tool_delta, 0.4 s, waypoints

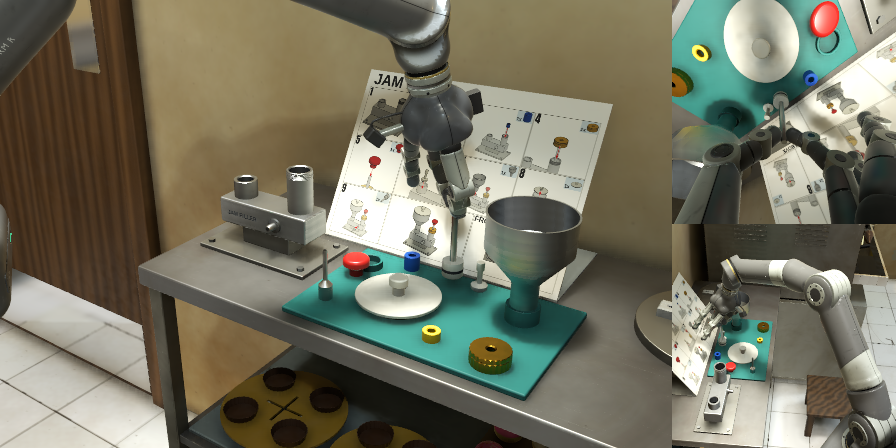R 167 415 998, 25 96 12, -21 -6 98, 4, tips 0 -15 175, 30 102 173, 0 12 177, -30 102 172. Base. Camera 562, 0 41 91, 100 1 0

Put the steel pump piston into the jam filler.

R524530432501499503496t500512495i500493504m500482492r500493504 B500500500
